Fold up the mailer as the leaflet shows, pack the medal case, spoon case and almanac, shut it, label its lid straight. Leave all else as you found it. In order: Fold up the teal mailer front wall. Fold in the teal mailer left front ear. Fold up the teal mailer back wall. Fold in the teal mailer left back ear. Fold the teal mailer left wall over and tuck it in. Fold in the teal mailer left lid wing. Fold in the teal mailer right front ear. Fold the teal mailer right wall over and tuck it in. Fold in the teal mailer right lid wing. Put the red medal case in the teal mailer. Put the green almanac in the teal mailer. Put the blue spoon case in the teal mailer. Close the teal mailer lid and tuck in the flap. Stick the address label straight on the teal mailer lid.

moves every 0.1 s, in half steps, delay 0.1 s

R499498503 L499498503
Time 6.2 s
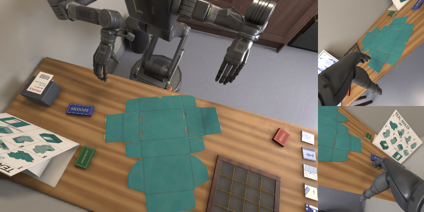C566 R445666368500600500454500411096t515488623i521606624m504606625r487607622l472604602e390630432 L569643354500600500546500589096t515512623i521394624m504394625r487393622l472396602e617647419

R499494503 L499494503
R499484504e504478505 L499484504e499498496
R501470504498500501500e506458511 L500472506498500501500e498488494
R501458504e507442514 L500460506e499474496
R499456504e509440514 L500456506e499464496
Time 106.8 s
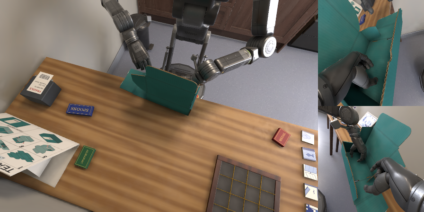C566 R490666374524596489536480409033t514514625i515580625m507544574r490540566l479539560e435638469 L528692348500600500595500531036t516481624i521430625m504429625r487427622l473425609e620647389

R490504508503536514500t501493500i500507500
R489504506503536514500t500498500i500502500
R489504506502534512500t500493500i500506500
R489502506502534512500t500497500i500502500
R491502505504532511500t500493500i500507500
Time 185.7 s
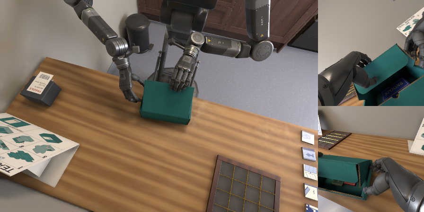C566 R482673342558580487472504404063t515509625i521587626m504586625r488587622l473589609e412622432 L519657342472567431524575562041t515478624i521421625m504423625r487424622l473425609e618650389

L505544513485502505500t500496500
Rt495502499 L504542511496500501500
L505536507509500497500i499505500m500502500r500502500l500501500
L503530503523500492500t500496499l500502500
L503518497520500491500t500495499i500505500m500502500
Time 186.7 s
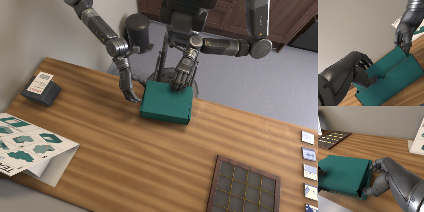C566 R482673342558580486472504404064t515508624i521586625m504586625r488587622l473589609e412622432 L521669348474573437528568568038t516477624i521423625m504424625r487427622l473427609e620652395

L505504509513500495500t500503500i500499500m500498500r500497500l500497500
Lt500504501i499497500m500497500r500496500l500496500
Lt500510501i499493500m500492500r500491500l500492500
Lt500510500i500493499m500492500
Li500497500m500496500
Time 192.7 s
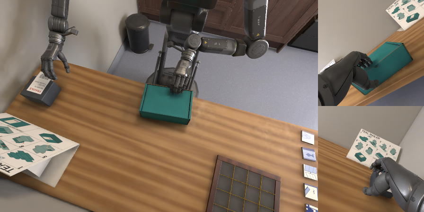C566 R385669364511584446467452419064t515508624i521586625m504586625r488587622l473588610e402601475 L522677352482585450529553580054t516487624i521418625m504420625r487419622l473417609e618653397

R489504510495502508500t500505500i500497500m500499500l499500499 L500460500502502499500t499500500i500502500m500502500
R483504513493502509500t500502500m500498500l499503499 L497462499504506499500t499500500m500500501r500503500l500502500
R484506514493504509500t500503500i500498500r500497500l499499499 L490460497506512498500t500495499i500503500m500501500l500503500
R482504515491504512500t501509500i500494500m500496500r500496500l499498499 L485458493510518498500t500496500i500505500m500504500r500505500l500505500
R482504515491504512500t500503500i500497500m500496500l499503498 L487464483510520498500t500496500m500505500
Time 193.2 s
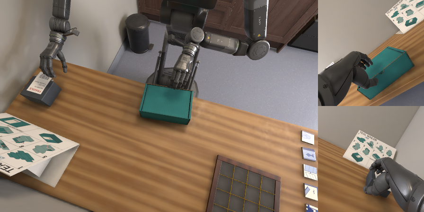C566 R381670367504581441469445422057t515512624i521582625m504584625r488583622l473583611e402602476 L521668353481586453533550580046t515482624i521422625m504420625r487424622l473422609e617652392

R481504513491504510500t500506500i500496500r500496500l500498498 L493474475509522497500i500505500m500506500r500505500l500505500
R481506513491504510500t500499500i500499500m500498500r500498500l500503499 L500482466508522497500t500497500i500504500m500505500
R482506515491504512500t500502500i500498500r500497500l500496500 L507488461508524497500i500504500m500505500r500504500l500504500
R484504514491502512500t500509499i500495500m500496500l500496500 L512494457508522497500t500497500i500504500m500504500e537448457
R482504515491502510500t500502500i500496500m500495500r500496500 L513496455505522496500t500497500i500504500m500504500r500505500l500505500
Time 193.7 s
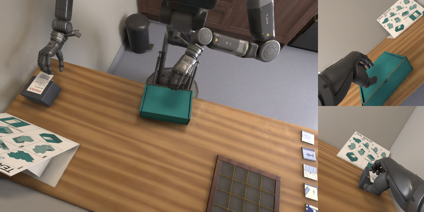C566 R376671371494576435472436428046t515517624i521577625m504579625r488578622l473583609e403604478 L519662347475590465550543575033t515477624i521429625m504428625r487431622l473429609e622644382

R482506515491504510500t500503500m500498500l500497500 L515498454505522496500t500497500i500504500m500504500
R482506515491504510500t500508498i500495499m500497499r500496500l500496500 L517500453505524496500t500497500i500504500m500504500r500505500l500505500
R482506515493504511500t500499500i500500501m500499500 L520502455505524496500t500497500i500504500m500504500
R481504513493504511500t500504500i500497500m500497500r500497500l500496500 L520502456503522497500t500497500i500504500m500504500r500505500l500505500
R481504513491504510500t500497501i500499500m500499500l500498500 L523504458503522497500t500497500i500504500m500504500
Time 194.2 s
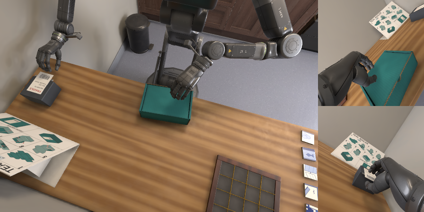C566 R370673375486569429477428434032t515526623i521571625m504574625r488573622l473575609e404608479 L522662335473593475566537565022t515472624i521436625m504435625r487438622l473435609e631630373

R484506514491504510500r500497500l500497500 L523504458502524495500t500496500i500504500m500505500r500504500l500505500
R486506514493502509500t500505499i500496499m500498499r500498500 L524504459502524495500i500505500m500505500
R489502510495502508500t500501500i500499500m500498500 L521502465502522495500t499496500i500505500m500505500r500505500l500504500
R494500507t500501500m500500501 L519502472503518497500t499496500i500505500m500505500r500506499l500505500
R497500503499502503500t500506499i500497500m500499500l500499500 L514498480503514497500t500496500i500505500m500505500r500506499l500505500
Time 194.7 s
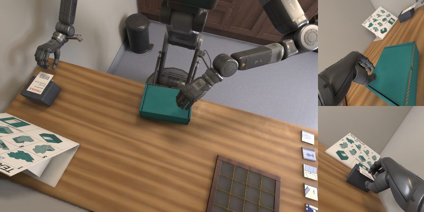C566 R365674378478563425481422440028t515527624i521568625m504571625r488569622l473572609e406612479 L527663325473594482580533551010t515467624i521443625m504442625r487443622l473442609e635616368

R498500501t500499500i500499500m500497500 L510498488t500496500i500505500m500505500
R499500503498500501500t500503500i500499500m500498500 L505498492502504499500t500496500i500504500m500504500
R499498503498500501500t500496501i500502500m500498500 Lt500496500
Ri500501501 L502498499500502500500t500496500
Lt500496500
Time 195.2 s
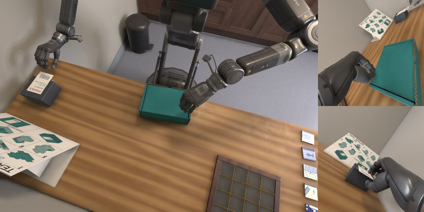C566 R364675379477562425482421441025t515528624i521568625m504569625r488569622l473571609e406613479 L529663322473595486584531545000t515461624i521449626m504449625r487449621l473447609e636611365

Lt500497499i500503499m500501500
Lt501493498i500505498m500502499
Lt501496499i500504499
hold
R502496499 L503500503
hold
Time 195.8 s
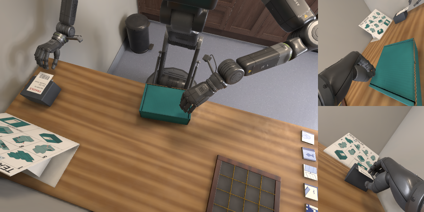C566 R364675379477561425482421441028t515526624i521568626m504569625r488569622l473571609e406613479 L529663322473595486584531545000t515459624i521449626m504450625r487449621l473447609e636611365

R501496502
Li500502499
hold
R502498499
Lt501496499m499500500
hold
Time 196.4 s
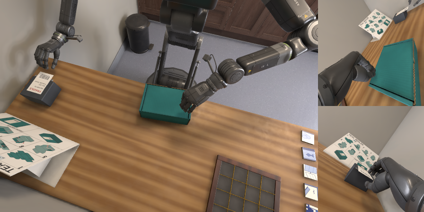C566 R364674379477561425482421441028t515526624i521568626m504569625r488569622l473571609e406613479 L529663322473595486584531545000t515460625i521451625m504451625r487449621l473447609e636611365

Lt501496499
hold
Lt500497499i500499500m501500500
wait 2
Lt501496498
hold
Lt501495498i500500499
R501498497m500499500r500499500
R498502484
R496506472i500499499m500501500r500498500l500499500
R497506467t500501500m500499500r500499500 Li500499500
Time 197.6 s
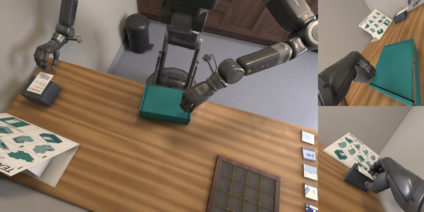C566 R364675377477561424482421441028t515526624i521568626m504568625r488569622l473571609e406614478 L529663322473595486584531545000t514461624i521452625m504450625r487449621l473447609e636611365

R495504470t499500500i500499500m500501500r500499500l500498500
R496502472t500504499i500498500m500499500r500499500
R496500476t500502500i500499500m500498500
R496498482t500503500m500499500
R498496490t501507498i500497499m500498499 Lt500496499i501499500
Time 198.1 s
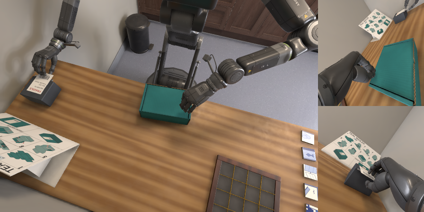C566 R362677370477561425482421441023t515528624i521566625m504567625r488567622l473569609e407619472 L529663322473595486584531545000t514461624i521452625m504450625r487449621l473447609e636611365

R501496496t500501500i500499500m499500500
Rt500504499i500498500m500499500
Rt500497501i500502501m500501501
Rt500503500i500499500m500499500r500495500l500495500
Rt500501501i500496500m500496500
Rm500495500r500495500l500495500
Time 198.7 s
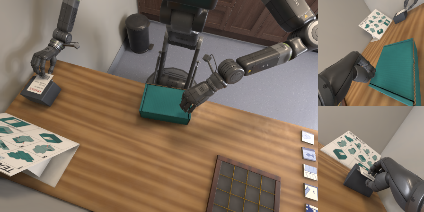C566 R362676369477561425482421441018t515532624i521564625m504566625r488564622l473566609e408620471 L529663322473595486584531545000t514461624i522452625m504450625r487449621l473447609e636611365

R502498499t500502500i500496500m500496500r500495500l500495500
Rt500503500i500496500m500495500r500495500l500495500
Rt500503500i500496500m500495500r500495500l500495500 Li500498500
Rt499503500i500496500m500495500r500495500l500495500
Rt499503500i500495500m500495500r500495500l500495500
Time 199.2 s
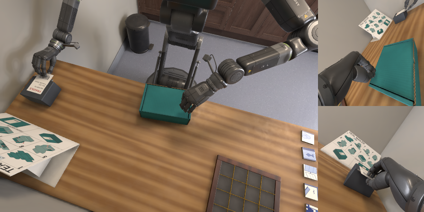C566 R362676369477561425482421441007t516536624i521557625m504558625r488556622l472558609e408620471 L529663322473595486584531545000t514461624i522452625m504450625r487449621l473447609e636611365

Rt500504500i500495500m499500500r500495500l500496500
Rt500505500i500501500m500501500
Rt500505498i500498499m500498499r500498499l500498500
Rt501508497i500495498m501497499r500497499
hold
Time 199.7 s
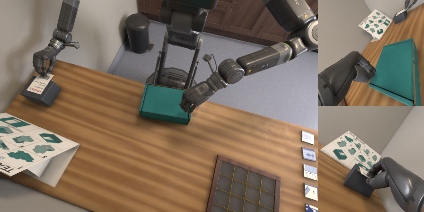C566 R362676369477561424482421441004t515537625i521556626m504557625r487553622l472553609e408620471 L530663322473595486584531545000t514461624i521452625m504450625r487449621l473447609e636611365

Ri499495498m500497499r500497499l500498500
Rt501507498m500497499
Rt501508497i499495498r501496498
Rt501509497i500495498m500496499
Rt501510497i500494498
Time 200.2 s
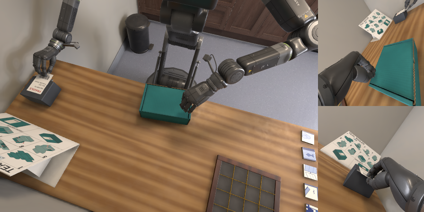C566 R362676369477561424482421442002t515538624i521554625m504556625r487552622l472551609e408620471 L530663322473595486584531545000t514461624i521452625m504450625r487449621l473447609e636611365

Rt501511497
hold
Rt501512496i499492498m500495498
R502504499502500499500
R502496499
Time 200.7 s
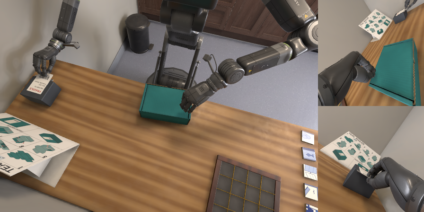C566 R362675369477561424482421442000t515539624i521554626m504555626r488552622l472551609e408620471 L530663322473595486584531545000t514461624i521452625m504450625r487449621l473447609e636611365

R501484497 L499498498
R500474494
R499466492
R499462492i500493497r501496498l500499500 L502500499t500496498
R499458492i500492497m501497499
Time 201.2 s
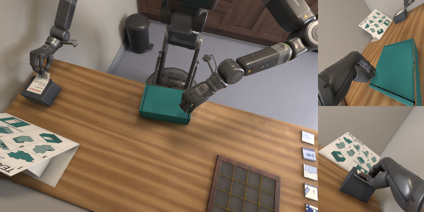C566 R361671367477562425482421441000t515542623i520553626m504553625r488550621l472551609e406617473 L529663322473595486584531545000t514461624i521452625m504450625r487449621l473447609e636611365

R498454490r500501500
R498454490m500496498
R499450492
R500442494
R507440495
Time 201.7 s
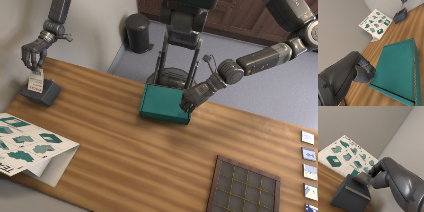C566 R360659365477562425482421441000t515542623i521552625m504553625r488550621l472550609e404611475 L529663322473595486584531545000t514461624i521452625m504450625r487449621l473447609e636611365

R515440495
R542456491
R574476488500498500500e496474512
R600494483500496500500
R608496480
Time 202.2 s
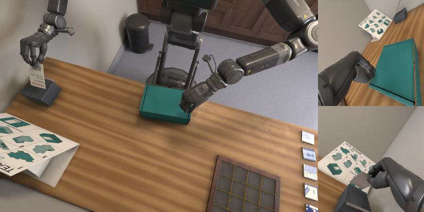C566 R371649363478562425482421441000t515542623i521552625m504553625r488550621l472550609e402602479 L529663322473595486584531545000t514461624i521452625m504450625r487449621l473447609e636611365

R610496481498498501500
R608498482498498501500
R608496480498496501500
R608498480
R608496482
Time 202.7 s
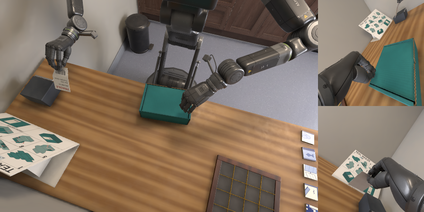C566 R399648357479561423484421441000t515542623i521552625m504553625r488550621l472550609e404606480 L529663322473595486584531545000t514461624i521452625m504450625r487449621l473447609e636611365

R610498481500496500500
R608498480
R608498480498496501500
R608498480
R610498481500496500500
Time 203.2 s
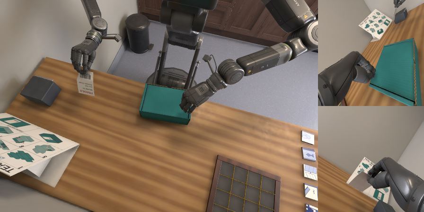C566 R427648352481560423485420442000t515542623i521552625m504553625r488550621l472550609e408620475 L529663322473595486584531545000t514461624i521452625m504450625r487449621l473447609e636611365

R608496482500496500500t502508498i499491496
R606496482
R608498482498496501500
R608498480 Lt501496499i500498500
R606498481
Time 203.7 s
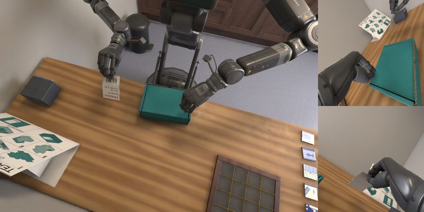C566 R455648347483560422487420442000t515542624i521552625m504553625r488550621l472550609e419638465 L529663322473595486584531545000t514461624i521452625m504450625r487449621l473447609e636611365

R606498482500498500500
R606498482500496500500
R606498481
R606498481498496501500
R606498482
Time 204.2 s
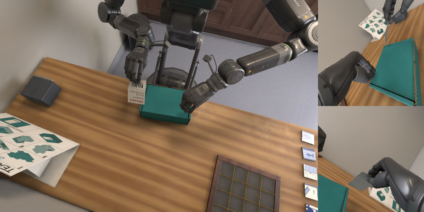C566 R483648342484560421488420442000t515542624i521552625m504553625r488550621l472550609e436653451 L530663322473595486584531545000t514461624i521452625m504450625r487449621l473447609e636611365

R601498484
R591498486500498500500
R571498489
R546498492499498498500
R520498497
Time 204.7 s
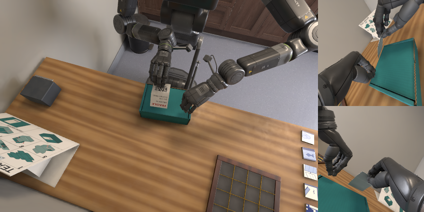C566 R507648338485559421490419442000t515542624i521552625m504553625r488550621l472550609e456660440 L530663322473595486584531545000t514461624i521452625m504450625r487449621l473447609e636611365

R504498501
R499498503500498500500
hold
hold
hold
